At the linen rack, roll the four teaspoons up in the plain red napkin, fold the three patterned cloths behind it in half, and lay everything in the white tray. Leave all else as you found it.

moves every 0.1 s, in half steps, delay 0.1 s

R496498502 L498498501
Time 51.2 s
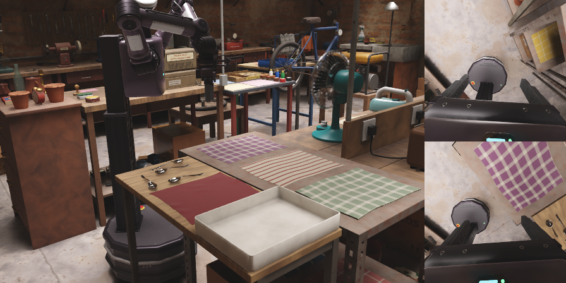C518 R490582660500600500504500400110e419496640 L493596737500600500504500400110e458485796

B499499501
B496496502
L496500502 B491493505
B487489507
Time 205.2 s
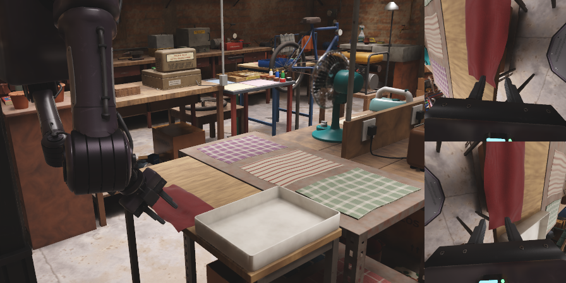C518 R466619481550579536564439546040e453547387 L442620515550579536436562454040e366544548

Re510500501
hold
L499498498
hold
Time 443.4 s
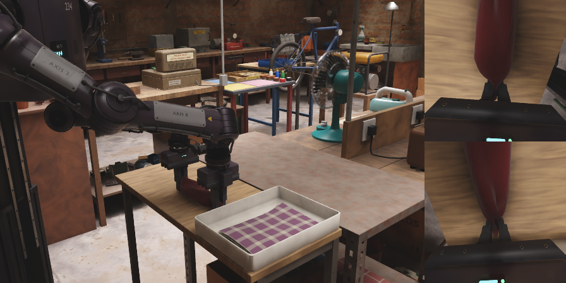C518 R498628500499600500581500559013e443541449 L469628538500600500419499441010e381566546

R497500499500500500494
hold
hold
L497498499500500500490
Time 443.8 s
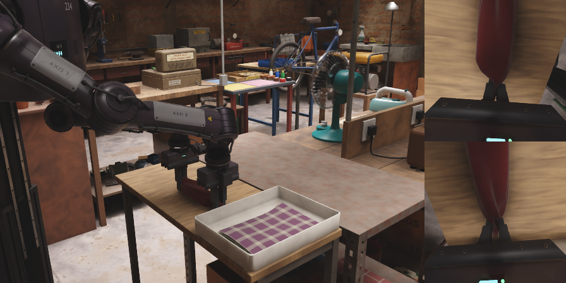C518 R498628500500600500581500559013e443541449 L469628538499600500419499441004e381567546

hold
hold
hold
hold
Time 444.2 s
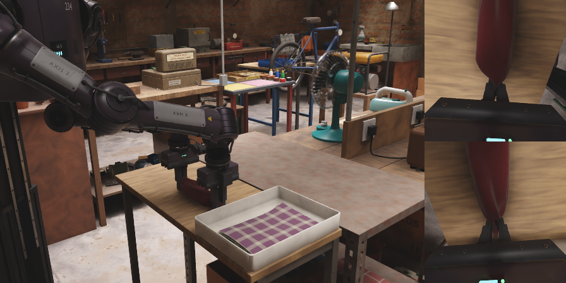C518 R498628500500600500581500559013e443541449 L469628538499600500419499441004e381567545

hold
R496494497 L499496498501500497500
R496490497501500497500 L499490498503500496500
R496488497503500496500 L499488498
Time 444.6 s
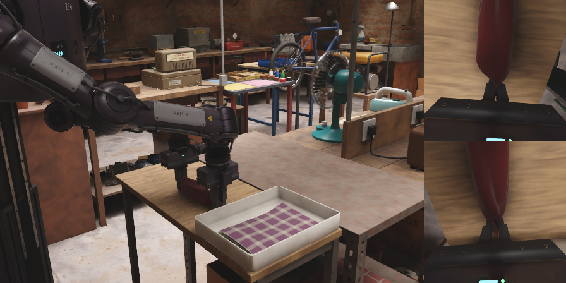C518 R498627500500600500581500559007e443541449 L469628538500600500419500441004e380566546

R495490496503500496500 L499488498503500496500
R498488496503500496500 L499486498
R496486497503500496500 L498488501503500496500
R496486497503500496500e505498488 L500488500
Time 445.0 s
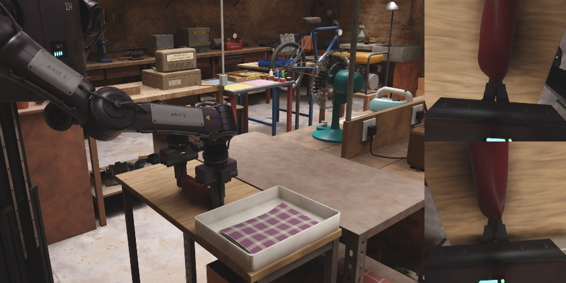C518 R498625500503600502581497559006e442544446 L469625538502600502419503441004e379566548

R496488497e504498491 L499488498503500496500
R497492499502500499500e503500496
Re502498499
hold
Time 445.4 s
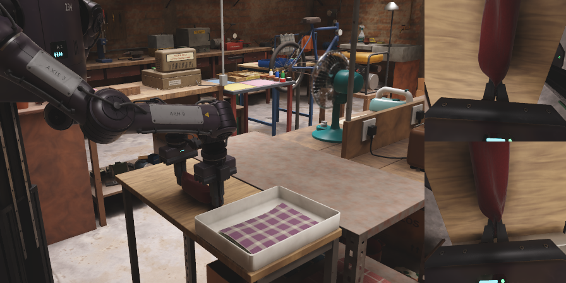C518 R498624500504600503581495559006e442544443 L469624538504600503419505441004e379566550

hold
R498480496504500495500 L499480498504500495500
R498464496508502489500 L502464499506502490500
R498460492508504489500 L502460499508504489500
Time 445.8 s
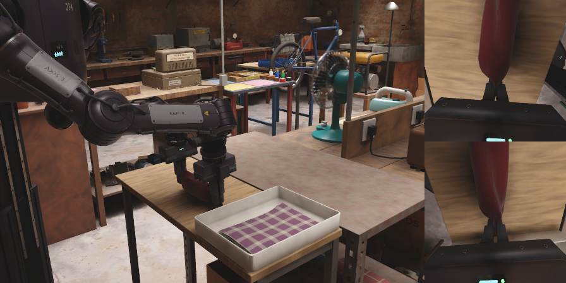C518 R498621500507600505581492559006e442545442 L470621538507600505419508441004e379566552

R498462492509504491500 L503462496508504489500
R500466491507506492500 L507466496506506490500
R499470489505508493500 L509468495505508493500
R499468487505510493500 L513468495505510493500
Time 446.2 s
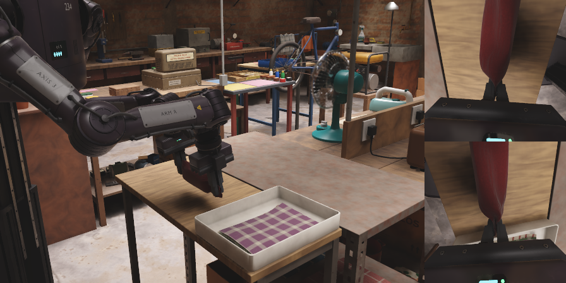C518 R498613498514598510582483555006e439548434 L471613538514598509418517445004e378565560

R499468482505512493500 L518470495505512493500
R500470479503516494500 L523470492503516494500
R500472475503520494500 L530470488502520492500
R501474472503522494500 L535474485502522492500
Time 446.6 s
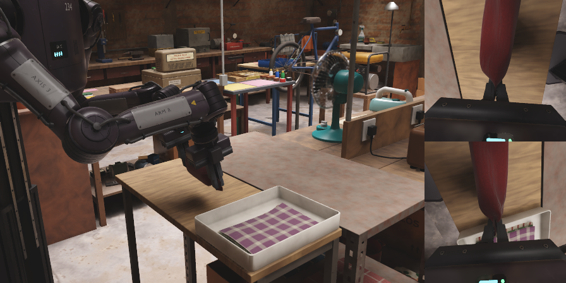C518 R498607495521597511586476545006e437550430 L476607536520597510414523455004e381565561

R500478470502524495500 L538476486503524494500
R500482470501526497500e510488476 L540480485503526496500
R500484470501526497500e531462458 L541484484501526497500
R500488470500526500500e538452456 L544490480501528497500
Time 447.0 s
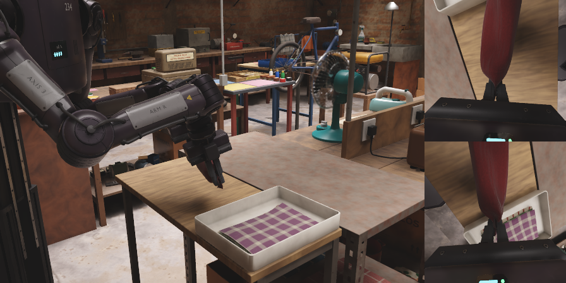C518 R499602488526596508592473527006e436550426 L485602533526596508408527472004e388568557

R499492469500528500500e534454466 L545492478501530497500
R499494469500532500500e529456470 L548492476499530498500
R499494469500534500500e528454476 L551492472500532500500
R499494469501534502500e526454481 L552494469500534500500
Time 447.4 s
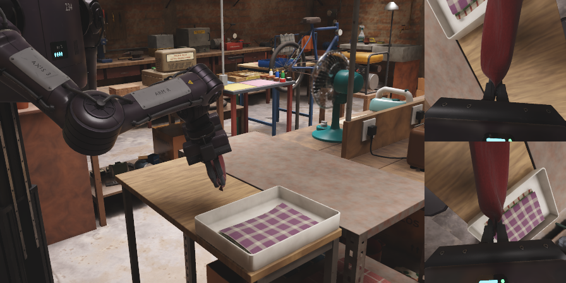C518 R499601482528596502596472506006e443540417 L496601528527596501404527494004e397570548

R500494470501534502500e524456485 L555494467499534498500
R499496473500534500500e522458490 L554494466501534497500
R497496474500534500490e520460496 L551496465502534499500
R496496480500534500500e519464501 L548496467500534500500
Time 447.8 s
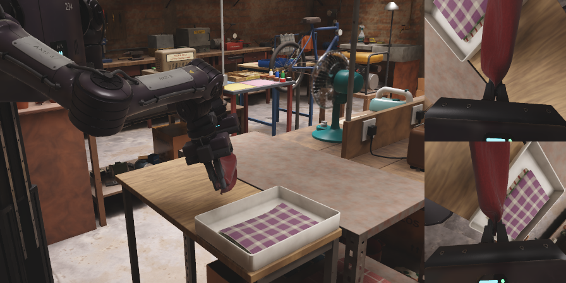C518 R500600475527596495594472481006e448531413 L509600521527596495406528519004e410570540

R496496484500532500500e519466506 L546496468499532498500
R495498487500530500500e518468508 L542496468499530498500
R494498489501530502500e516472512 L538498470500530500500
R496500493502530504500e513476516 L536500471501528502500
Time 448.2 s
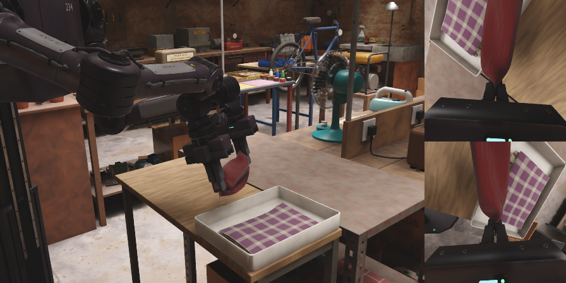C518 R499600472525596488587473459005e452523414 L520600514525596488413527542004e422567535

R496502493502528504500e511482517 L535500469502528504500
R495504496502528504500e509486513 L533502468504528503500
R495504496505528504500e508490514 L531504469504528503500
R496504500505528504500e508486514 L529504470505526504500
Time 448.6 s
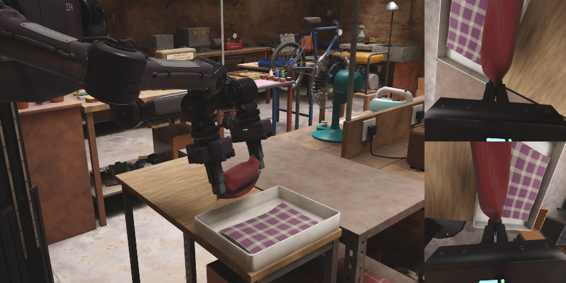C518 R499601470519597485576476440005e455519416 L528601507519597485424524560004e433563533

R496506500505526504500e508484514 L527504471505526504500
R496508502505524504500e507486512 L524508473505526504500
R496508502507524505500e507490512 L520506475505524504500
Re505492509 L510502485504514503500
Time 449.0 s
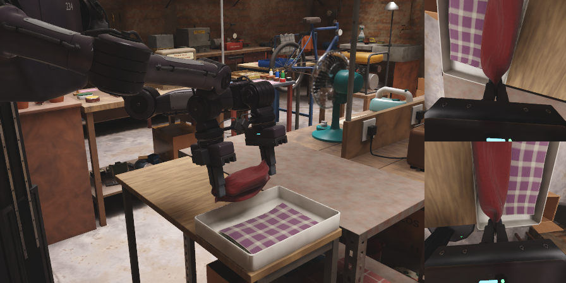C518 R499603471512598486564481425005e456516419 L535603501512598486436519575004e445557533

R497498499500504500500
R496496500500502500500
hold
L497498499
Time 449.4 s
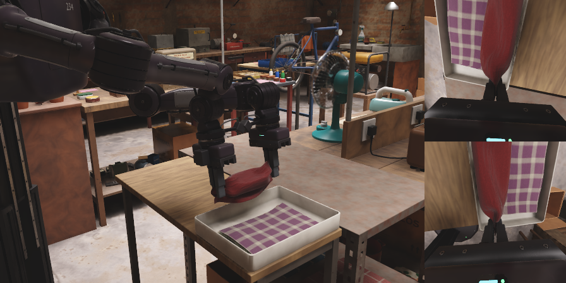C518 R499603471510599486561483422005e457515419 L536604500511598486439517577004e448554533

hold
R500500500
hold
hold
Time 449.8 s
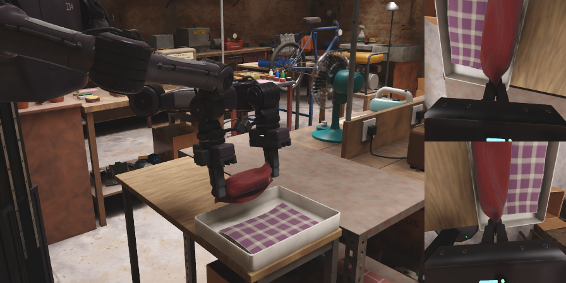C518 R499604471510599486561483422005e457515420 L536604500511598486439517577004e448554533

hold
hold
L497496499500502500500
hold
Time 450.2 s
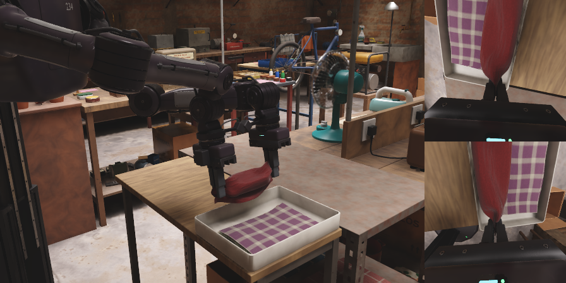C518 R499604471510599486561483422005e457515420 L536604500511598486439517577004e448554533

R497506499e502496504 L498504496
R499518498503502501500e503494505 L499518494503502501500
R501526497505504502500e504494507 L501528493504504503500
R499530498506506503500e504492507 L503530494505504504500
